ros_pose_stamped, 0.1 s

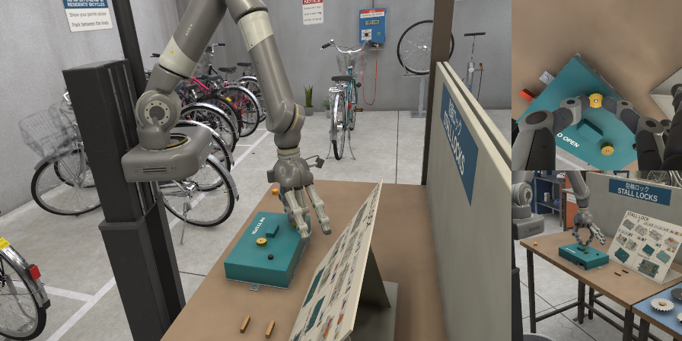R 436 -119 85, 4 -6 -100, 49 -87 7, 17, tips 0 -23 176, 30 112 167, 0 17 177, -30 112 167. Base. Camera 490 -1008 599, -15 91 -38, 99 12 -10
pose: {position: {x: 0.4363, y: -0.1185, z: 0.0849}, orientation: {x: 0.967, y: 0.252, z: 0.011, w: 0.032}}
gripper: {position: 0.0166}
thumb: {thumb_x: 0.0000, thumb_y: -0.0225, thumb_z: 0.1756}
index: {index_x: 0.0303, index_y: 0.1118, index_z: 0.1669}
middle: {middle_x: 0.0000, middle_y: 0.0174, middle_z: 0.1774}
ring: {ring_x: -0.0303, ring_y: 0.1122, ring_z: 0.1672}
base: {forward: 0.0000, left: 0.0000, turn_left: 0.000}

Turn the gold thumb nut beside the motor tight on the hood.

pose: {position: {x: 0.4362, y: -0.1186, z: 0.0828}, orientation: {x: 0.999, y: 0.015, z: -0.002, w: 0.037}}
gripper: {position: 0.0015}
thumb: {thumb_x: 0.0000, thumb_y: -0.0185, thumb_z: 0.1738}
index: {index_x: 0.0303, index_y: 0.1121, index_z: 0.1664}
middle: {middle_x: 0.0000, middle_y: 0.0122, middle_z: 0.1754}
ring: {ring_x: -0.0303, ring_y: 0.1137, ring_z: 0.1658}
